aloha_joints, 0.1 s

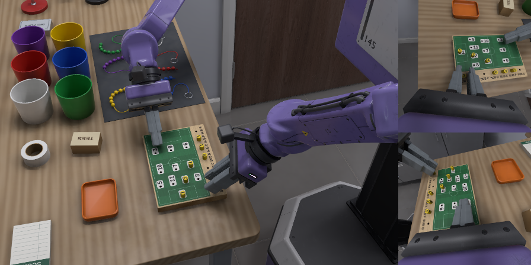R joints 93 50 65 86 139 48 -94, 573 -135 34, 14 78 -61, 99 -16 1, 0. L joints 125 16 41 118 36 42 94, 509 19 40, 59 -27 -76, -42 -91 0, 17. Torso joints 673. Camera 738 522 773, -25 -63 -73, -92 39 -2
[2.175, 0.276, 0.718, 2.065, 0.623, 0.729, 1.641, 0.18, 1.626, 0.874, 1.133, 1.509, 2.419, 0.841, -1.649, 0.00, 0.673]

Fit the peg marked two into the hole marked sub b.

[2.235, 0.209, 0.719, 1.974, 0.946, 0.637, 1.459, 0.18, 1.614, 0.859, 1.124, 1.490, 2.414, 0.843, -1.649, 0.00, 0.672]
